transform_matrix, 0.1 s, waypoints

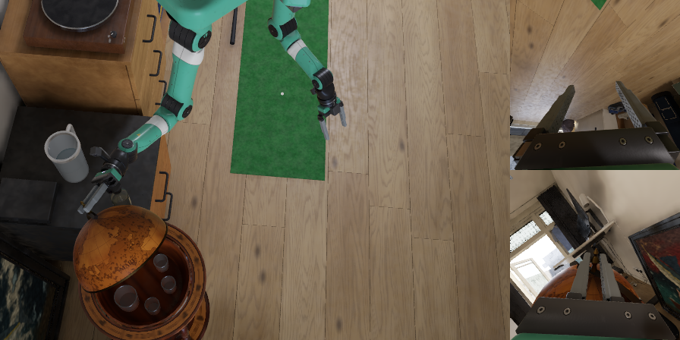R 180 -728 461, 44 -85 28, -54 -50 -68, 17. L 330 199 50, 48 0 -88, 0 100 0, 80. Base. Camera 919 -827 2093, -29 30 -91, 65 76 4
right matrix: -0.723 -0.535 0.436 0.180 -0.145 -0.500 -0.854 -0.728 0.675 -0.681 0.284 0.461; gripper: 0.017
left matrix: -0.878 0.000 0.480 0.330 0.000 1.000 0.000 0.199 -0.480 0.000 -0.878 0.050; gripper: 0.080
base: 0.000 0.000 0.000

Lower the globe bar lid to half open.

right matrix: -0.723 -0.532 0.442 0.181 -0.149 -0.504 -0.851 -0.726 0.675 -0.681 0.285 0.460; gripper: 0.000
left matrix: -0.878 0.000 0.479 0.329 0.000 1.000 0.000 0.200 -0.479 0.000 -0.878 0.049
